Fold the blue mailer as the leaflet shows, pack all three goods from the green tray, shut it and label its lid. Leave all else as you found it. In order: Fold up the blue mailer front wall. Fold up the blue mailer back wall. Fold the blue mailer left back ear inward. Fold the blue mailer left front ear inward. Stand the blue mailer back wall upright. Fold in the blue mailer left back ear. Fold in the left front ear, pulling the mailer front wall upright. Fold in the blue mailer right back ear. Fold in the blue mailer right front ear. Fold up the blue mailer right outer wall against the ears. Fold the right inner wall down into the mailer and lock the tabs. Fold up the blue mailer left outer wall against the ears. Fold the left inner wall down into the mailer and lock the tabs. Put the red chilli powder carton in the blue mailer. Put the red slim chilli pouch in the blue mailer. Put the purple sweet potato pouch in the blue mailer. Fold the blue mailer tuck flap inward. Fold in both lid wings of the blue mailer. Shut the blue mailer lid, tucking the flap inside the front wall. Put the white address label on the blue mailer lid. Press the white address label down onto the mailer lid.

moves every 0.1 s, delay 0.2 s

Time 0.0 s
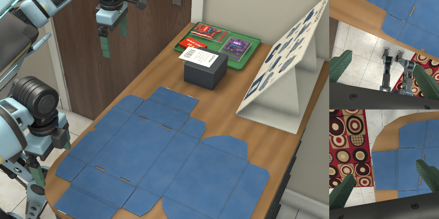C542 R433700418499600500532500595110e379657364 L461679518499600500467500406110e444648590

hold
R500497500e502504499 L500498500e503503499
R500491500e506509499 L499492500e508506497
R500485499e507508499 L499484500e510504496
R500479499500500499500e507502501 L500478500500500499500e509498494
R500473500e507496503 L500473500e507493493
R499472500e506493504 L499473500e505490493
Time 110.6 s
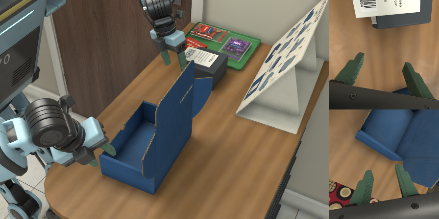C542 R465685412537583541587453517040e372664376 L509705530521597492575478437070e475656608

R519468494526512510500 L518499543498463506500
R522466496525511511500 L519498542499464505500e491495514
R523466497525511511500 L518497542499464505500
R524466496526512511500 L518497543499463505500
R524466496526512511500 L518497543499463505500
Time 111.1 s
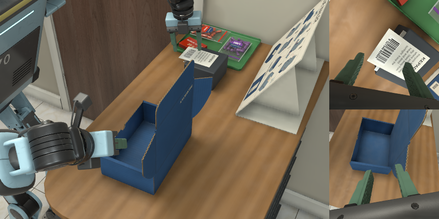C542 R475667409537563569593473475040e383661380 L519704553512599498599488502070e469655618

R521471496522510509500 L518498542499464505500
R515479497515507506500 L517498541499464505500
R508488498509504504500 L514498535499469504500
L510498525500478503500
L506499514500487502500
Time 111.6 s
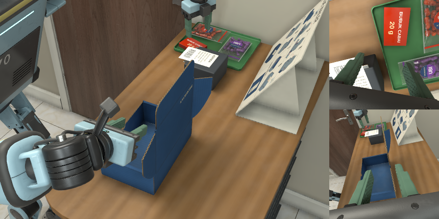C542 R484654407541542581589500455040e393657386 L529703576502600500577499564070e466655621

L503499505
hold
R500500500
hold
L497504502500500500505
L492512508
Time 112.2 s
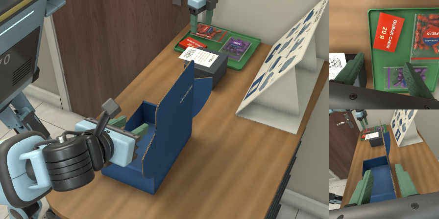C542 R484653407541542581589500455040e393657386 L530702579500600500569500573070e466655621

L486520515
L482527520
L482530520
L486530515
L492527508
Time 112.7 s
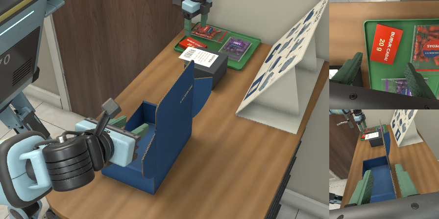C542 R484653407541542581589500455040e393657386 L524712586500600500569500573075e458657629

L496525503
L499521500
L500517500
L500511500
hold
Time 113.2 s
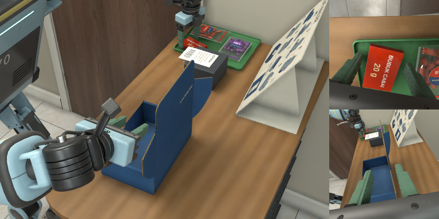C542 R484653407541542581589500455040e393657386 L521726589500600500569500573075e457659630

L500501500
hold
L500500500
L500500500500500500497
hold
L500500500500500500497
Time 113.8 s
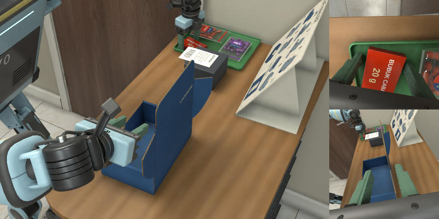C542 R484653407541542581589500455040e393657386 L521728590500600500569500573072e457659630

hold
L500500500500500500497
hold
L500500500500500500497
hold
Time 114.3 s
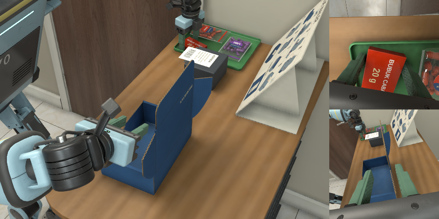C542 R484653407541542581589500455040e393657386 L521728590500600500569500573066e457659630

L500500500500500500497
hold
L500500500500500500497
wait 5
L500492500
L500483499
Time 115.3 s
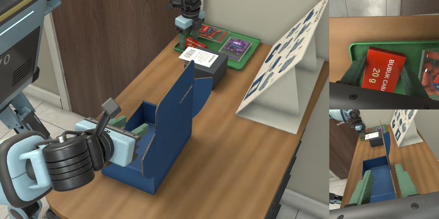C542 R484653407541542581589500455040e393657386 L521728590500600500569500573059e457659630

L500472498
L500462497
L498455492e501489500
L497454487e504489497
L497463487e505492496
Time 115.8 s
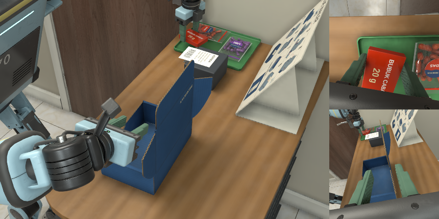C542 R484653407541542581589500455040e393657386 L521713588500600500569500573059e456655631

L498476490
L499488495
L500496499
hold
hold
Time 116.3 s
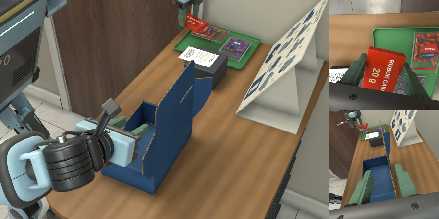C542 R484653407541542581589500455040e393657385 L519699583500600500569500573059e458653629

L498500491500503500500
L495500480500508500500
L492500465500513500500
L489500454500518500500
L488500449500520500500
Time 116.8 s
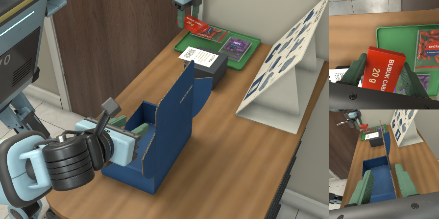C542 R484653407541542581589500455040e393657385 L517699575500600500576500564059e461653627

L487500449500520500500
L487500448500520500500
L487500448499520500500
L487500448499520501500e520498468
L488500448500520501500
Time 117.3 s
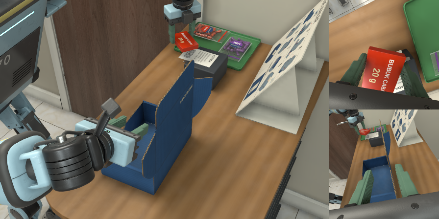C542 R484653407541542581589500455040e393657385 L510699546500600500595500530059e472654613

L488499448500521500500
L487499449499520500500
L487500449499520500500
L487500448500520500500
L487500448500520500500
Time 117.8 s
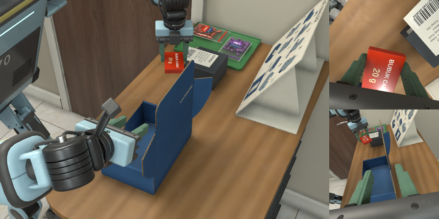C542 R484653407541542581589500455040e393657385 L503699518500600500600500492059e482654591

L487500448500520500500e506496455
L487501449499517500500
L487502449499513500500
L486507451500508500500
L487511453
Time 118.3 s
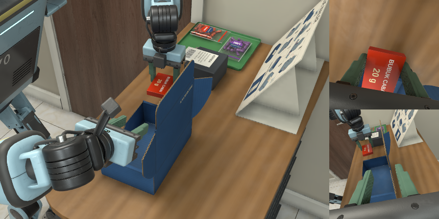C542 R484653407541542581589500455040e393657386 L496699492500600500592500461059e485654565

L492522463
L498533473
L502538484
L503538491
L502534497
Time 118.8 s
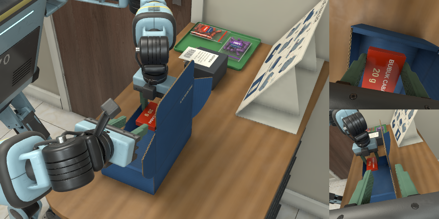C542 R484653407541542581589500455040e393657386 L492711471500600501590501457059e482660547

L500528499
L500520500
L500513501
L500506501500501500500
hold
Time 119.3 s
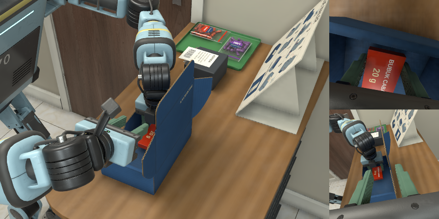C542 R484653407541542581589500455040e393657386 L493726470500600500590500457059e481667546

hold
hold
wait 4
L500499500500500500516
hold
L500500500
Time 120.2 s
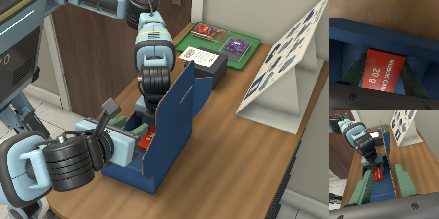C542 R484653407541542581589500455040e393657386 L493727470500600500590500456067e481667546

hold
L500500500
L500498500
L500488501
L499474502
L498462505
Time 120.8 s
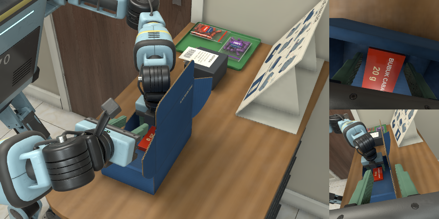C542 R484654407541542581589500455040e393657386 L493725470500600500590500456075e481666546

L498455509
L500458519
L505469531500499500500
L510481541500498500500
L514489546500497500500
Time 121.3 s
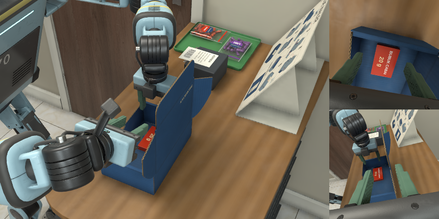C542 R484653407541542581589500455040e393657386 L493704479500600500590500457075e484656555

L518495548500493501500
L520498548501487501500
L521500548501483500500
L522501547500482500500e495497540
L522501547500481500500
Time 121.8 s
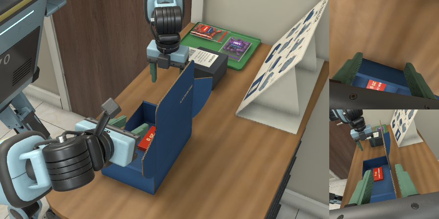C542 R484653407541542581589500455040e393657386 L503701505500600500597500474075e484655579

L522500548500481500500
L523499548500482500500
L523501548501482500500
L522501547501481500500
L522501547500481500500
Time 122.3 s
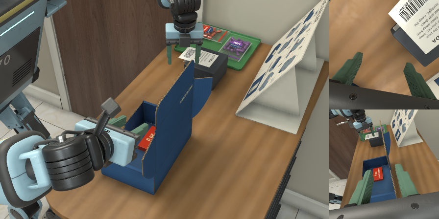C542 R484653407541542581589500455040e393657385 L515701532500600500600500509075e479655599

L522500548500482500500
L522500548501482500500
L522501547501481499500e490496517
L523501548501481499500
L523500548500482500500
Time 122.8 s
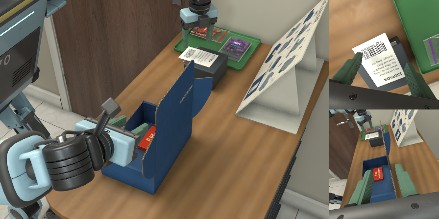C542 R484653407541542581589500455040e393657385 L528702558500600500590500544075e473655612

L522501547500482500500
L522500547500482499500
L522500547501481499500
L522500547501481500500
L522500546500482500500
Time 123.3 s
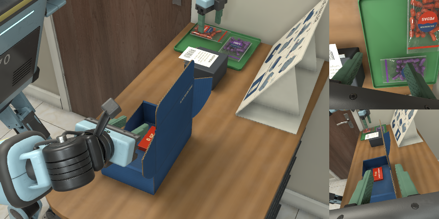C542 R484653407541542581589500455040e393657386 L540702584500600500568500573075e470654616

L519501540500485500500
L513500528501489499500
L508500516501494499500
hold
L501500500
